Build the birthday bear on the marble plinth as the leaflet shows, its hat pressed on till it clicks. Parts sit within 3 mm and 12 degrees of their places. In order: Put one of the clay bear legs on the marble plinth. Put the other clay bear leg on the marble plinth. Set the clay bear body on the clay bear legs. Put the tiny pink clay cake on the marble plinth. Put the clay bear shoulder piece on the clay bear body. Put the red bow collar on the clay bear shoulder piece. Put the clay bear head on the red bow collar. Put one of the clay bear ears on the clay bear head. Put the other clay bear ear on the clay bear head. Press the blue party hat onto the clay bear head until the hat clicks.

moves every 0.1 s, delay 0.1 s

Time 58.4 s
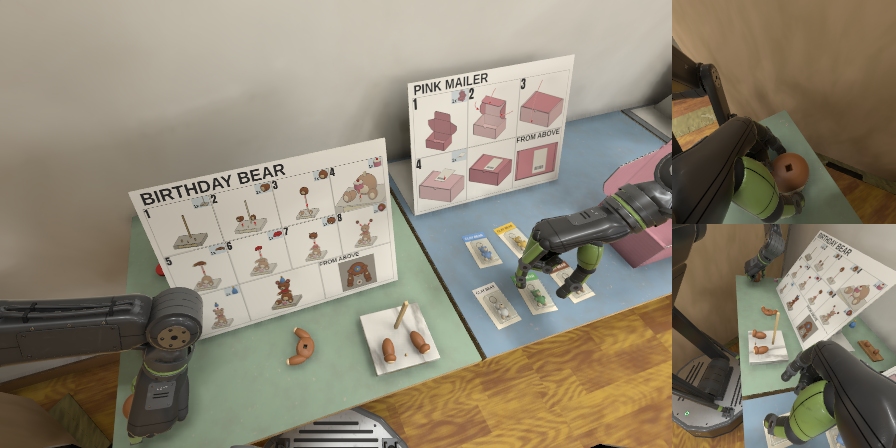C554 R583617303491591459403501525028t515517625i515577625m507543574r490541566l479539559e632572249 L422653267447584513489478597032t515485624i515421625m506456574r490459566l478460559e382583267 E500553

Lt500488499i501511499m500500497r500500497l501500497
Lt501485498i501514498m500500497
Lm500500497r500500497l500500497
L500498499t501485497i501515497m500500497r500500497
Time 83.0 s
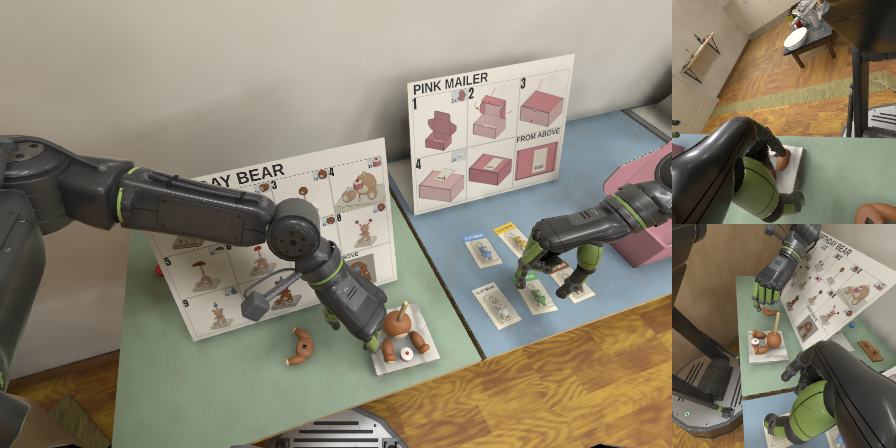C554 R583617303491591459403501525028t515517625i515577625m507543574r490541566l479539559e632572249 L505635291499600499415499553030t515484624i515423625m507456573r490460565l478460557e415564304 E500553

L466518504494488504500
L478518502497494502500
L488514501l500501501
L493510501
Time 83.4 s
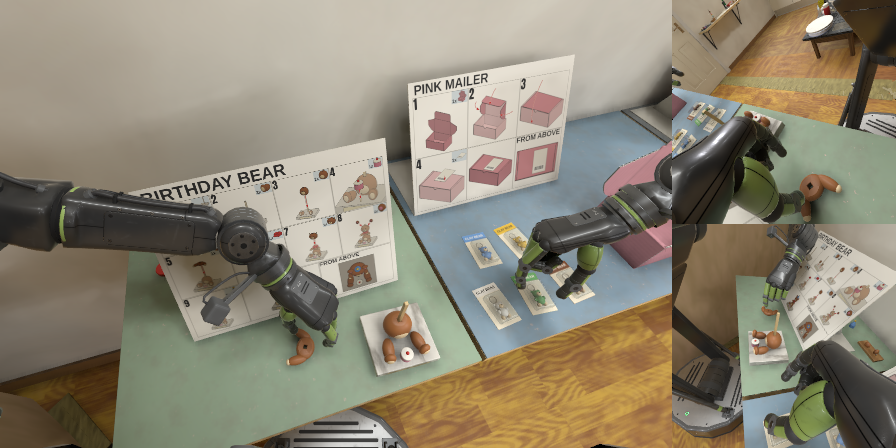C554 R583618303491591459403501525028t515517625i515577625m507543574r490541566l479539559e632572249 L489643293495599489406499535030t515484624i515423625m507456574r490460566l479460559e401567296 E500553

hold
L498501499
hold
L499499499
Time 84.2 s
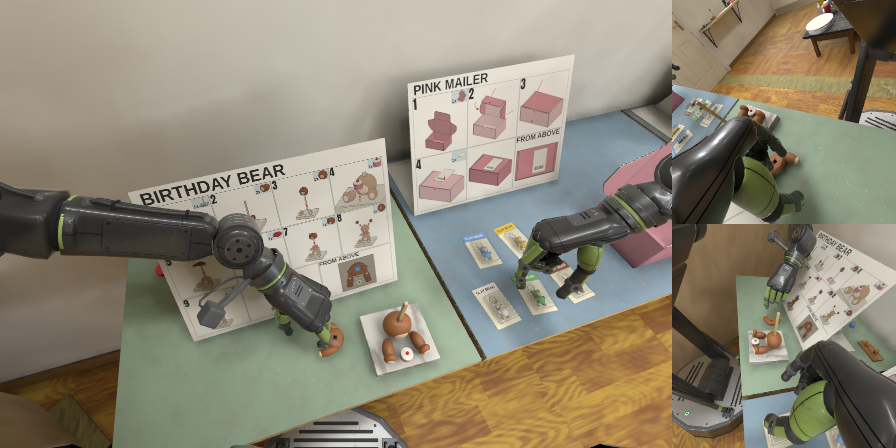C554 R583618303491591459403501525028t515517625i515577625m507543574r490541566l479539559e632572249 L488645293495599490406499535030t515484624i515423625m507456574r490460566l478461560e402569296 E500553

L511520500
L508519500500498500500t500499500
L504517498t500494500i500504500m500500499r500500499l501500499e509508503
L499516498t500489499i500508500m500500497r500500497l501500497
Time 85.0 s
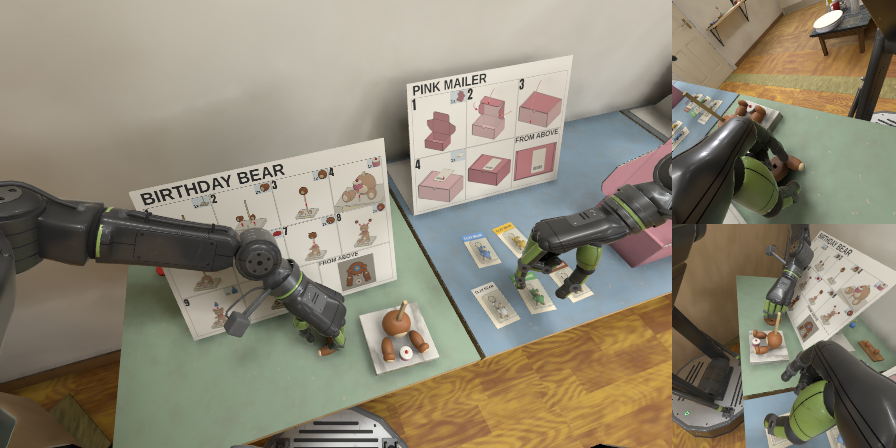C553 R583618304491591459403501525028t515517625i515577625m507543574r490541566l479539559e631572250 L494654294498599489405501532011t516471623i516433623m507456571r490460563l479461557e406574299 E500553

Lt500496500i500508500m500500497r500500497l500500498
Lt500496499i500506500m500500497r500499497l500500498
Lt500496499i500503501m500500497l500499498
Lt500496499i500501502m500500497r500499498
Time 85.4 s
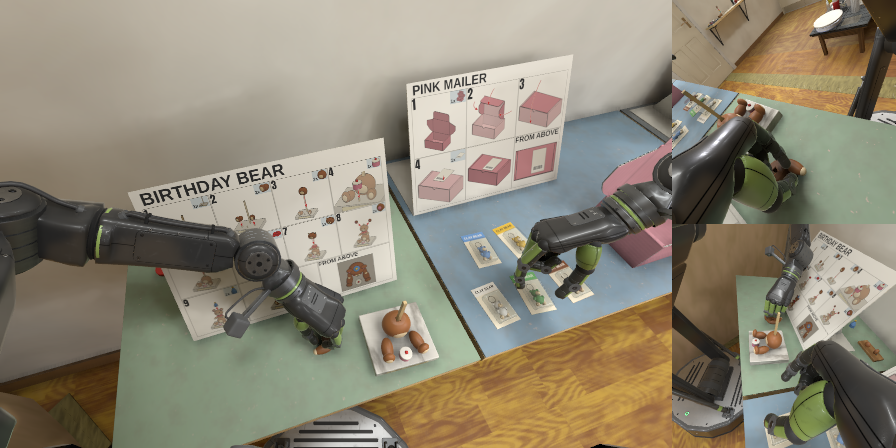C553 R583618304491591459403501525028t515517625i515577625m507543574r490541566l479539559e631572250 L493654294497599489405501532000t516464622i517444620m507456567r490460559l479461554e406574298 E500553

Lt500497500i499498503m500500497r500499498l500499499
Lt500496500i499496504m500499498l500499499
L494505499t499508502i497483507m499501507r500501506l500501505
L494498499t499509502i496480508
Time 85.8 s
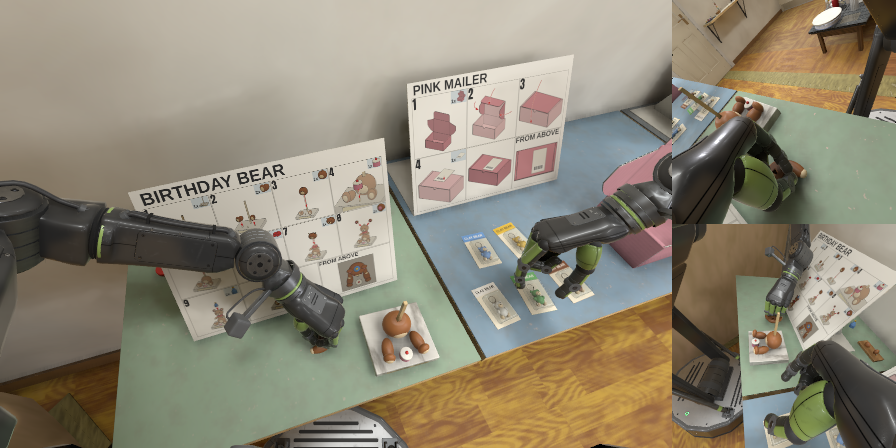C553 R583618303491591459403501525028t515517625i515577625m507543574r490541566l479539559e632572250 L493655294496599489405499532000t516463622i518452618m507455564r490459557l479459552e406573298 E500553

L496491499t499508502i495478507
L498486499i496478506m500500502r500500502l500500502
L499486498i497486503m500500502r500500502l500500502
Li500502500m500500502
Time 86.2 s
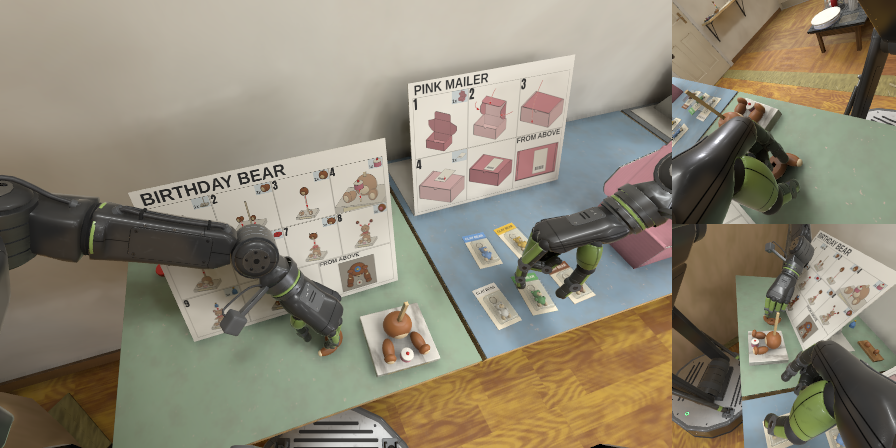C554 R583618303491591459403501525028t515517625i515577625m507543574r490541566l479539559e632572249 L492650293495599489405498532015t515471624i514427627m506457571r490460564l478461558e405570298 E500553

L500497499i501509498m500500502r500500502l500500502
Lm500499502
Li501505499
L499494500t500512500i500490500
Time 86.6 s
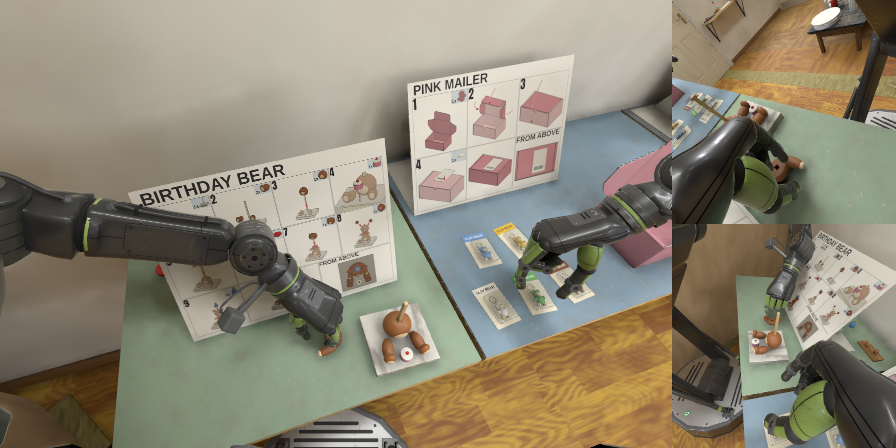C554 R583618303491591459403501525028t515517625i515577625m507543574r490541566l479539559e632572249 L492649293494599490405498532012t515472624i515433625m506457574r490460566l478461560e405570298 E500553

L500485502
L501483503
hold
hold
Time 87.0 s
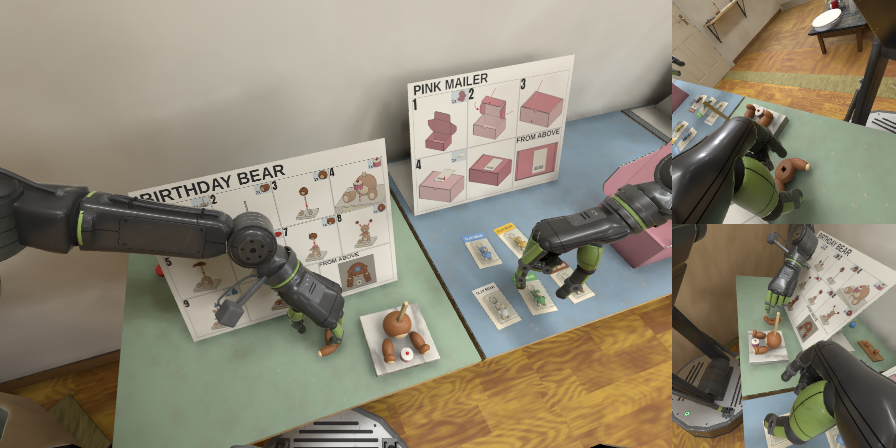C554 R583618303491591459403501525028t515517625i515577625m507543574r490541566l479539559e632572249 L493644294495599490405498532028t515483624i515423625m506456574r490460566l478461560e405568298 E500553

hold
hold
L507496503500496500500
L515494506500492500500e510493508
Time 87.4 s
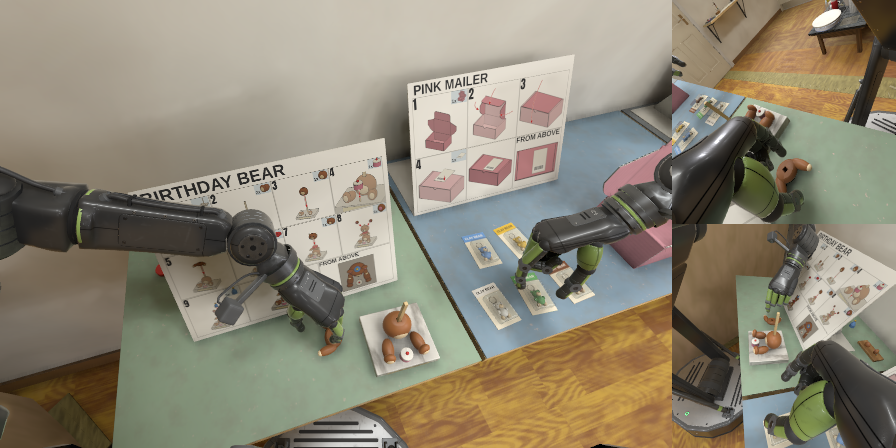C554 R583618303491591459403501525028t515517625i515577625m507543574r490541566l479539559e632572249 L494644295495599489405498530029t515483624i515423625m506456574r490460566l478461560e405568299 E500553

L516497507501491500500
L512503506500492500500
L508505504500495500500
L504504501500497499500
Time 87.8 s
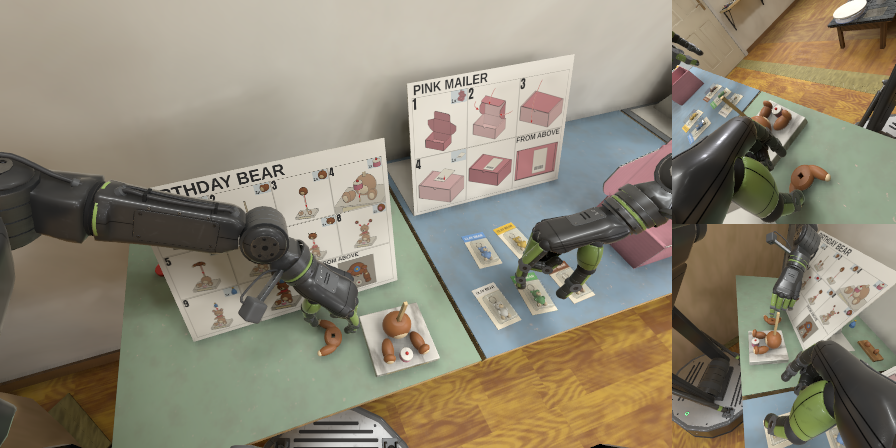C554 R583618303491591459403501525028t515517625i515577625m507543574r490541566l479539559e632572249 L499644298496599489402498519029t515483624i515423625m506456574r490460566l478461560e409567301 E500553

L502502500
hold
L500499499501500500500
hold
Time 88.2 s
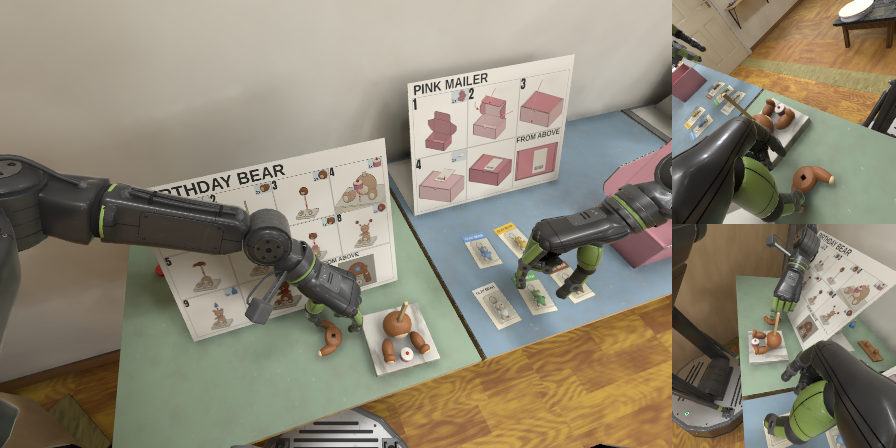C554 R583617303491591459403501525028t515517625i515577625m507543574r490541566l479539559e632572249 L500645298497599489402499518029t515483624i515423625m506456574r490460566l478461560e410567301 E500553

hold
L498508498
L498517497
L498520496
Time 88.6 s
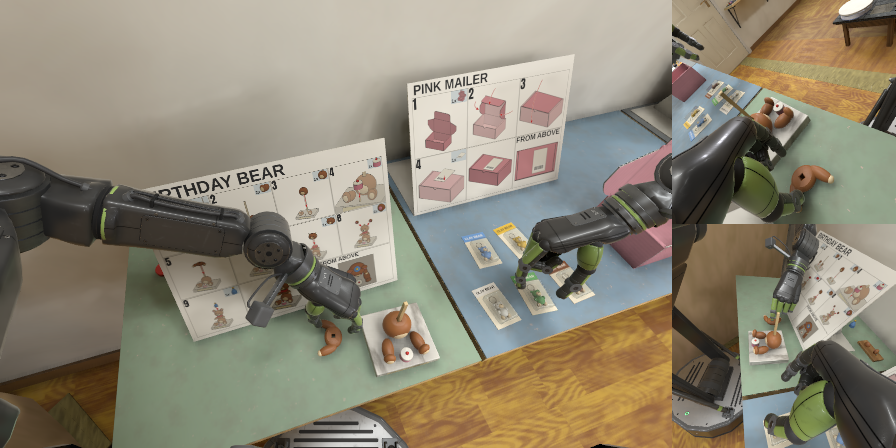C554 R583618303491591459403501525028t515517625i515577625m507543574r490541566l479539559e632572249 L500649298496599489402498518029t515483624i515423625m506456574r490460566l478461560e410570301 E500553

L499519497500500500500t500498500i500501500
L499516498t501494499i501506499m500500499r500499499l501500499
L499512497t500499500i500501500m500501500r500499500l501500500
L499506498i500501500m500500501
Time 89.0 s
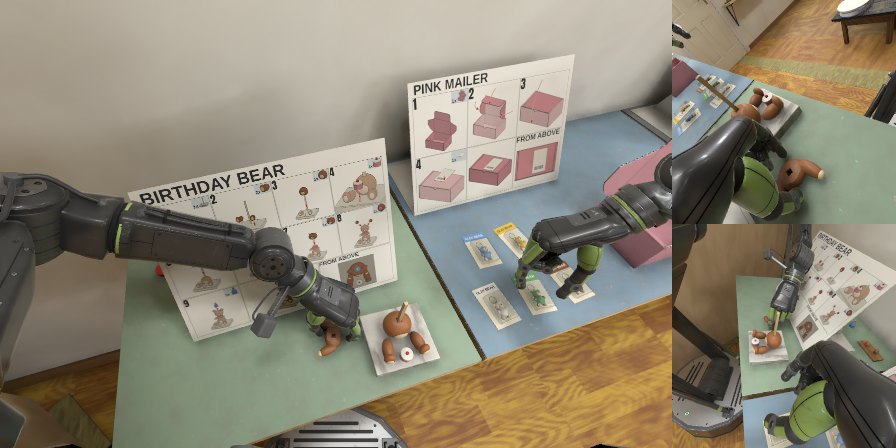C554 R583618303491591459403501525028t515517625i515577625m507543574r490541566l479539559e632572249 L500656297496599489402498518024t515480624i515426625m506456574r490460565l479461559e412574300 E500553

Li500499500m500500501
Lt500491500i500504500
hold
Lt500496500
Lt500496500i500504500
